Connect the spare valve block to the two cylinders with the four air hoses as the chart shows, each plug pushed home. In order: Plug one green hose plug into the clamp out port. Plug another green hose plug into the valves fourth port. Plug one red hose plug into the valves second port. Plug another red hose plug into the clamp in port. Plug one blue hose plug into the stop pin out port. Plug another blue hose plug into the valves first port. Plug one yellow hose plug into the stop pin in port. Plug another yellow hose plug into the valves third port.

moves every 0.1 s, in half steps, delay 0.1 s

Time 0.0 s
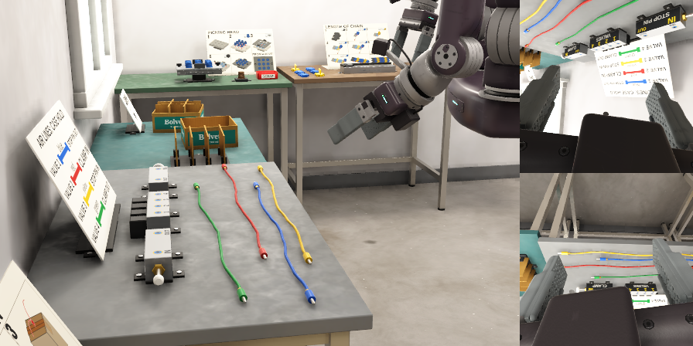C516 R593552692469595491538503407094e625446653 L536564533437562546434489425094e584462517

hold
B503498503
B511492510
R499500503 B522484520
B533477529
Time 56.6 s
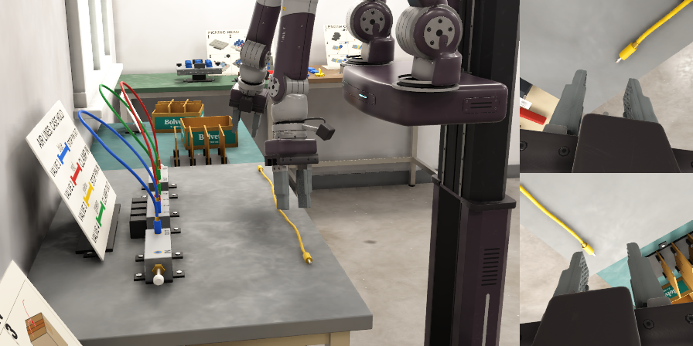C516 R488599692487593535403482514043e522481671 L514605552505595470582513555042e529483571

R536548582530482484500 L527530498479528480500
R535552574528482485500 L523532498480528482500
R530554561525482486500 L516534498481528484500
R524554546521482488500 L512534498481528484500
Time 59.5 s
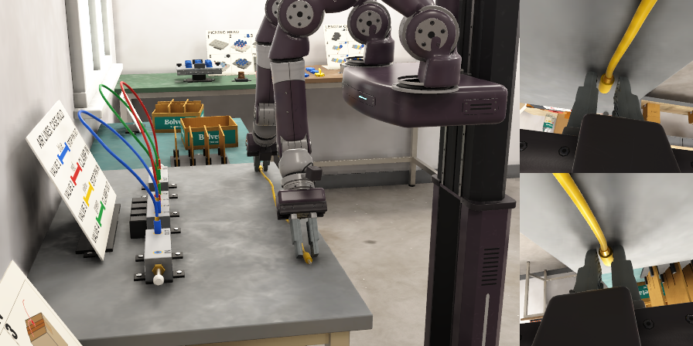C516 R497630714492580559401500486012e514516678 L519630551509580441599500515013e519515586

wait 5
R503496497
hold
R502498499
hold
hold
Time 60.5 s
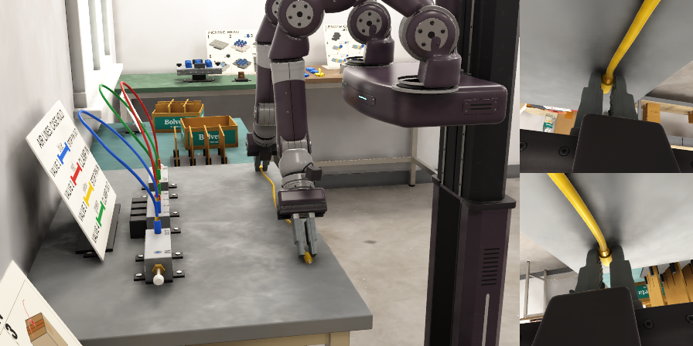C516 R497630714491580559401500486012e514515678 L519630551509580441599500515013e519515586

R500476494494504502500 L499478498506494504500
R497454486490508506500 L495458498512488508500
R493442481484512508500 L490450495515480511500
R488442479482516509500 L484452493518476514500
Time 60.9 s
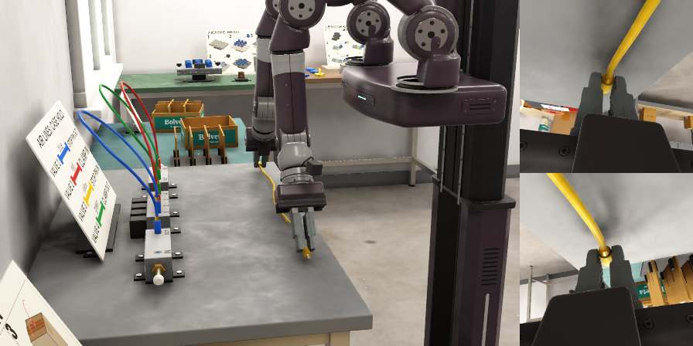C516 R497626713491582556401497488012e515510678 L519625551509583445598502519013e520509583

R482446481479520512500 L478456493521474515500
R480452482477520513500 L476462494522474517500
R478454483476522516500 L474466495520474518500
R476456482476522516500 L474468493520474518500
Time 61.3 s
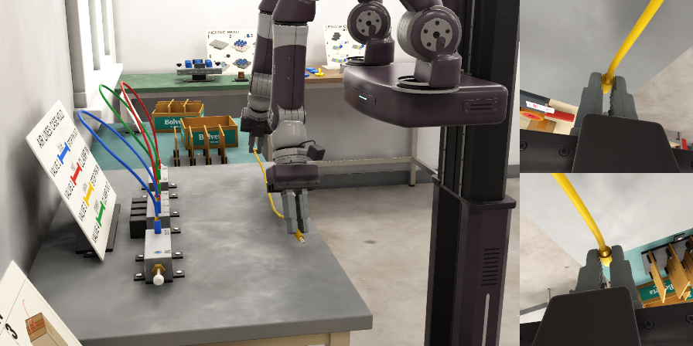C516 R493615709490589545401488502012e518497679 L514616550507591459592509537013e523496575

R474458482476522516500 L474472493522476519500
R474458482474522516500 L474474493522476519500
R474460482473522519500 L471474492521476520500
R473462480473522519500 L471474492521478520500
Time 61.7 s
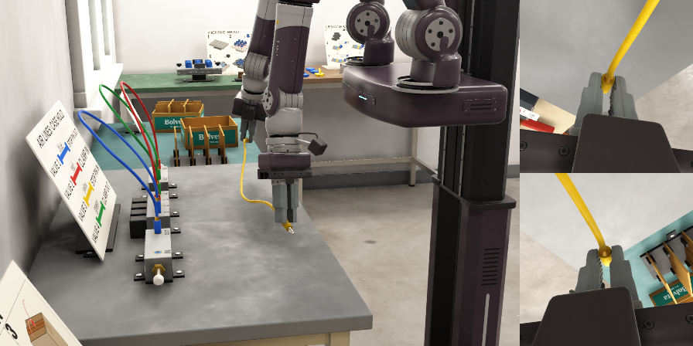C516 R487606705485594531405478521012e521487681 L508610549500597474582515555013e526488568

R473464480472522517500 L472476494521478522500
R472466479472522517500 L472476494519478522500
R472470479473520519500 L471478492519480521500
R472470477473520519500 L471480492521480520500
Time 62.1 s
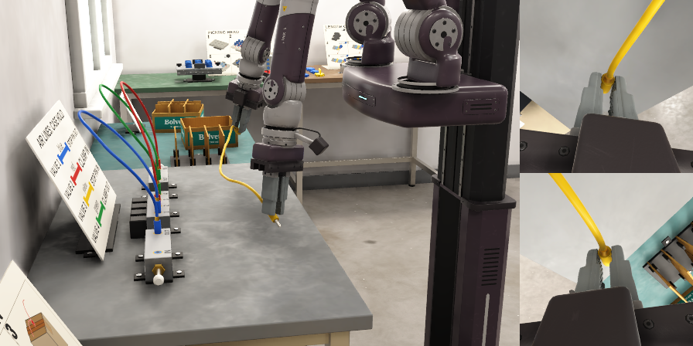C516 R481598701477596516413472541012e522480684 L502605547488598488569517570013e529483561

R473472474472520517500 L471482492521482520500
R472474472472520517500 L469482493519482521500
R473478470472520517500 L469482493519482521500
R472480468470520518500 L467482492519482522500
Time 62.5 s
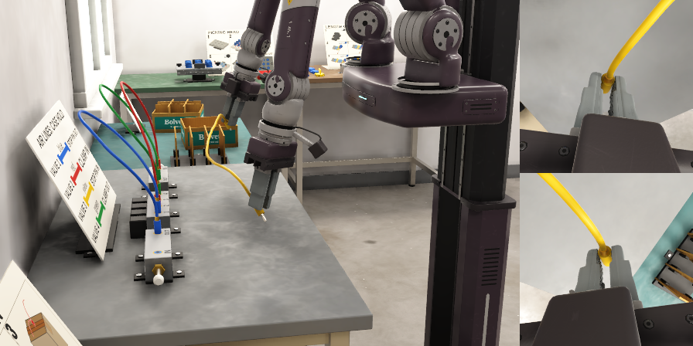C516 R475593695466594501424471559012e523476686 L495602545475597499556516581013e529480555

R469480458470518518500 L464484490519482522500
R466482447469514519500 L461486489522482524500
R463482426468512517500 L456486487520482524500
R462484408468508517500 L451488485519482527500
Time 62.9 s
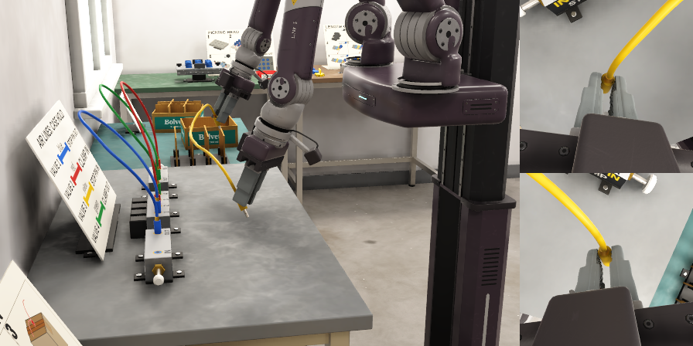C516 R468589686453588488437477574012e523475685 L487598543459591508543511590013e530480549

R463488394472502515500 L450490487518484525500
R466490391475496514500 L454492486515486522500
R469494388479492512500 L456496487512490519500
R473498386480490510500 L459498488509492518500
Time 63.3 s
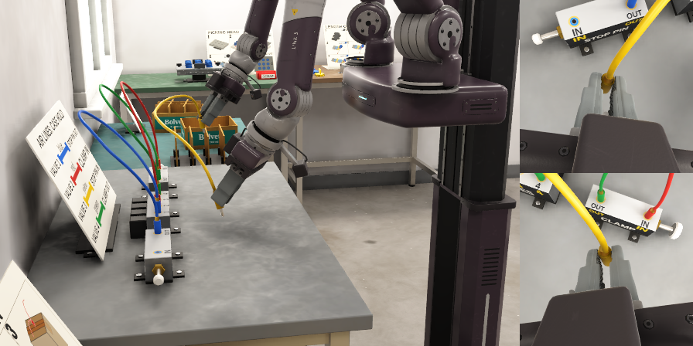C516 R459586666444578473441486580012e521478678 L476597540443581513530505595013e529484545

R475500387482490509500 L459498488508492516500
R474502388485492510500 L459498488508492516500
R472506391485492510500 L458502491507494517500
R471514393484494508500 L457504489506494515500
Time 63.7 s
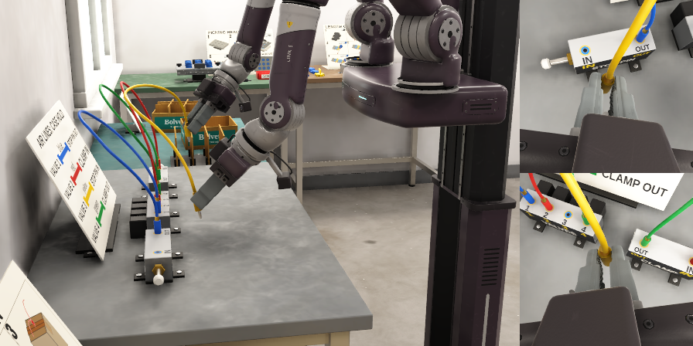C516 R453587642441570461438491578012e517483668 L467597537433573515524502597013e526490542

R467524399484498508500 L455506490506494515500
R466536406484504508500 L451510491506494515500
R468550429487508505500 L454516492505494513500
R470560451491510504500 L461522494504494511500
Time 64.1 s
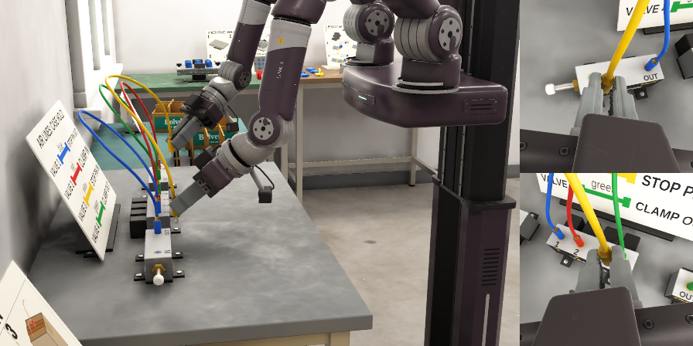C516 R445592620437562453438496578012e512494657 L457598535425564515520500598013e523497541

R477560468493508503500 L473528496
R486556480496506500500 L482534498501496504500
R494548490 L492534501
R499536496 L497530503
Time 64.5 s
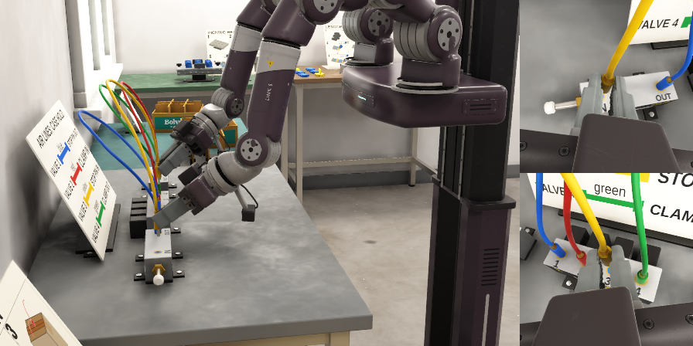C516 R439605612434559453442500582012e507509650 L450605533421560515517498599013e520507540

R503522501 L501516504
L503504503
hold
hold
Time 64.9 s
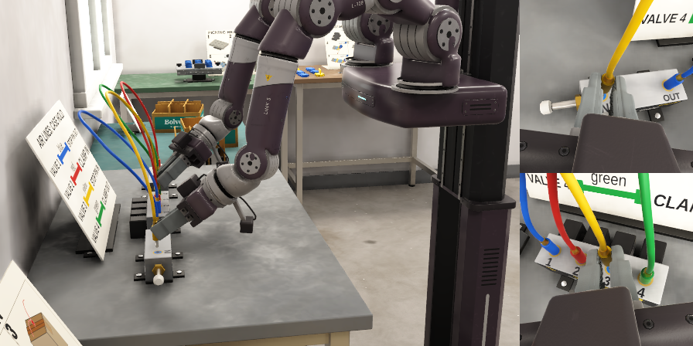C516 R439610611434559453443500582012e506513649 L449609533421559514516498599013e519511540

L501498502
hold
hold
hold
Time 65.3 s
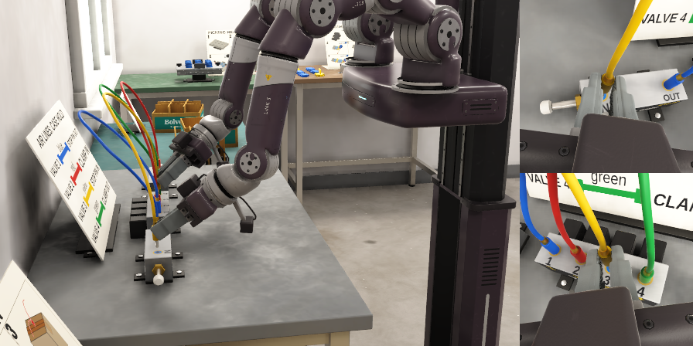C516 R439610611434559453443500582012e506513649 L449609533421559514516498599013e519511540

hold
R501504504 L503502501
R502508506 L503506501
R501508504 L503506501499502503500
R503506501 L503506501
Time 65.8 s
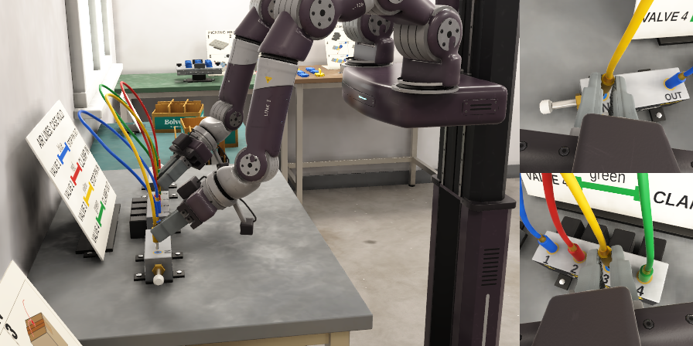C516 R439611612434559453443500582012e506514650 L449610533421559514516498599013e518512539

R503506501499500503500 L503506503
R503508501 L503506501
R501510504 L501508502
R501510504 L501508502
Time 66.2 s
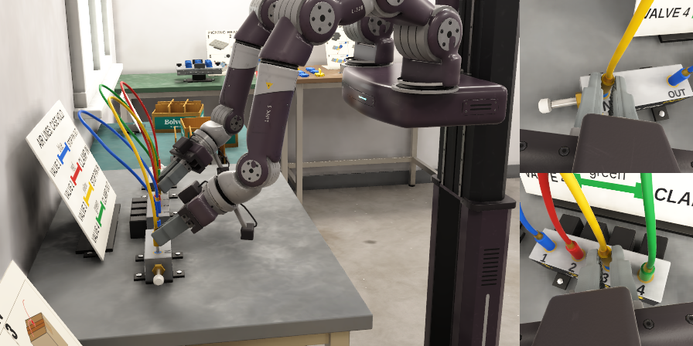C516 R439613612433558453442500582012e505516649 L450612533420559515517499599013e518514539

L501506504
hold
hold
hold
R503512503 L501512502
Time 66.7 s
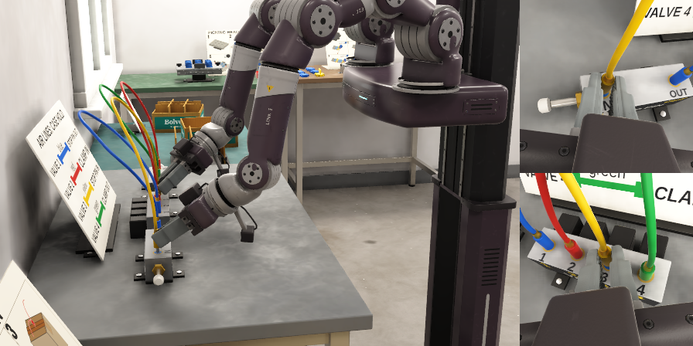C516 R439614612433557453442500582012e505518649 L450613533420558514517499599013e518515539

R503520503 L503520501
R503526503 L503526503
R506526504 L505526502
R506528504502502495500 L505528502
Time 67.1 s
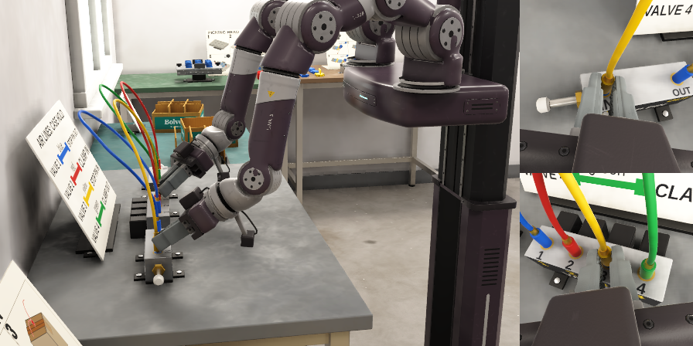C516 R439615612432556452442500582012e505520649 L450614533419557515517499599013e518518538

R507530506 L505530502
R507530506
R507528506 L505520502
R506520504 L503512503
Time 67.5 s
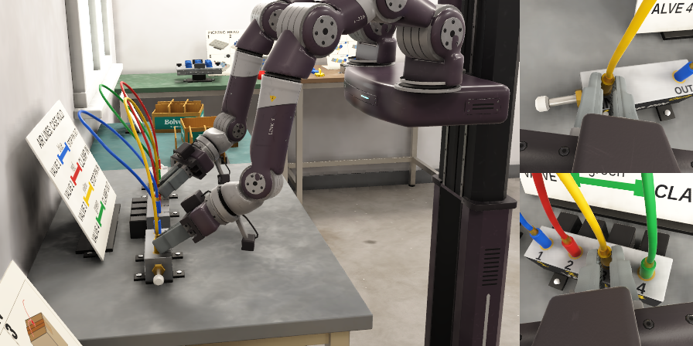C516 R439616612431554452443500582012e505522649 L450615533418556515517500598013e518520538

R503512503 L501504502
R503506503 L501498502
R503502501 L501494502
R503504501 L501496502
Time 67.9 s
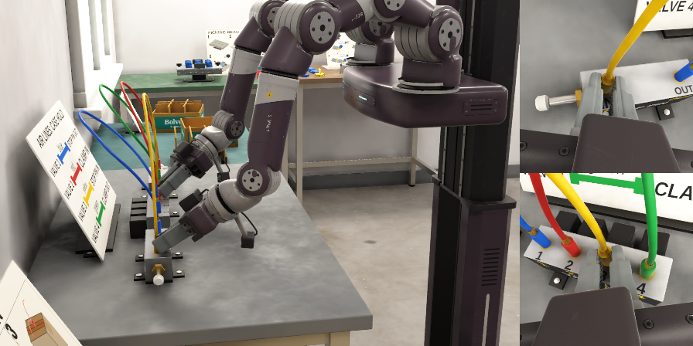C516 R439616612433557453443501582012e505520649 L450615533420558515517499599013e518518539

R503506503 L501500502
hold
hold
hold
